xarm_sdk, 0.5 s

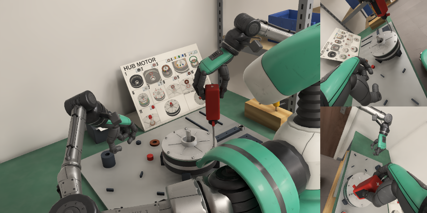R 397 -38 308, 5 0 -100, 39 92 2, 33, tips 27 24 124, 19 74 126, 4 70 125, -13 62 119, -28 83 110. L 484 236 192, -1 0 -100, -31 95 0, 16, tips 17 -25 106, 17 -69 108, 6 -44 74, -10 -40 66, -21 -39 60. Base. Camera -269 554 742, 76 -46 -46, -56 -83 -9
right.set_servo_cartesian([396.7, -37.6, 308.1, 179.0, 2.9, 157.0])
right.set_gripper_position(294)
right.move_thumb(27.1, 23.8, 123.6)
right.move_index(19.3, 74.0, 125.9)
right.move_middle(3.7, 70.0, 125.4)
right.move_ring(-12.6, 61.9, 119.1)
right.move_little(-27.9, 82.5, 109.7)
left.set_servo_cartesian([484.3, 236.4, 191.5, -180.0, -0.3, -162.2])
left.set_gripper_position(141)
left.move_thumb(17.2, -25.2, 106.4)
left.move_index(17.0, -68.6, 107.7)
left.move_middle(6.0, -43.6, 73.9)
left.move_ring(-9.6, -40.4, 66.2)
left.move_little(-21.0, -38.7, 59.8)
base.move(0.0, 0.0, 0.0)

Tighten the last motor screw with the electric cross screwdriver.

right.set_servo_cartesian([401.1, -37.2, 321.1, 179.0, 2.8, 156.9])
right.set_gripper_position(171)
right.move_thumb(17.5, 62.6, 107.7)
right.move_index(19.9, 45.7, 116.9)
right.move_middle(3.9, 58.9, 121.5)
right.move_ring(-11.7, 58.7, 118.8)
right.move_little(-27.8, 82.5, 109.7)
left.set_servo_cartesian([484.7, 236.4, 191.3, -180.0, -0.4, -162.2])
left.set_gripper_position(139)
left.move_thumb(17.2, -24.9, 106.5)
left.move_index(16.8, -68.6, 107.7)
left.move_middle(6.0, -43.7, 74.1)
left.move_ring(-9.6, -40.5, 66.2)
left.move_little(-20.9, -38.7, 60.0)
base.move(0.1, 0.1, 0.0)
